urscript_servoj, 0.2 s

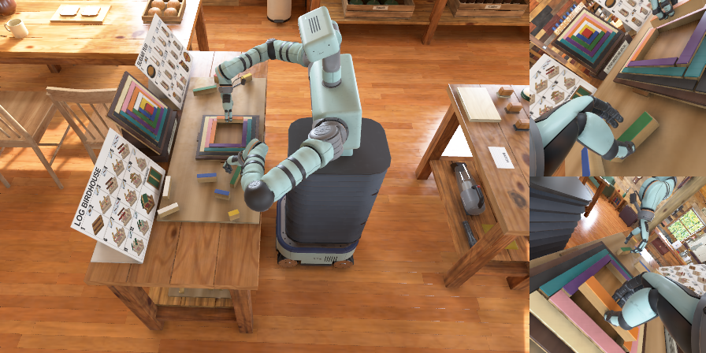R joints 52 58 -42 106 118 -81 -20, 453 -150 879, 0 0 -100, 0 100 0, 14, tips 13 27 105, 18 54 105, 3 53 105. L joints 82 68 -93 139 52 -76 112, 406 144 862, 0 -1 -100, -96 28 0, 35, tips 13 -16 104, 18 -63 106, 4 -63 105. Torso joints 218. Base. Camera 256 1052 2048, 2 -60 -80, -100 -3 -1
servoj([0.9025, 1.0089, -0.7339, 1.8567, 2.0631, -1.4094, -0.3446]) # right
rq_move(210) # right
set_thumb([0.013, 0.027, 0.105]) # right
set_index([0.018, 0.054, 0.105]) # right
set_middle([0.003, 0.053, 0.105]) # right
servoj([1.4297, 1.1897, -1.6290, 2.4181, 0.9084, -1.3348, 1.9558]) # left
rq_move(146) # left
set_thumb([0.013, -0.016, 0.104]) # left
set_index([0.018, -0.063, 0.106]) # left
set_middle([0.004, -0.063, 0.105]) # left
set_torso([0.218])
set_base([0.000, 0.000, 0.0000])

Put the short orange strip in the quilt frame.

servoj([0.9041, 0.9872, -0.7423, 1.8109, 2.0953, -1.4309, -0.3889]) # right
rq_move(254) # right
set_thumb([0.015, 0.045, 0.098]) # right
set_index([0.017, 0.044, 0.102]) # right
set_middle([0.003, 0.045, 0.101]) # right
servoj([1.4300, 1.1890, -1.6290, 2.4171, 0.9092, -1.3347, 1.9555]) # left
rq_move(145) # left
set_thumb([0.013, -0.015, 0.104]) # left
set_base([0.000, 0.000, -0.0001])
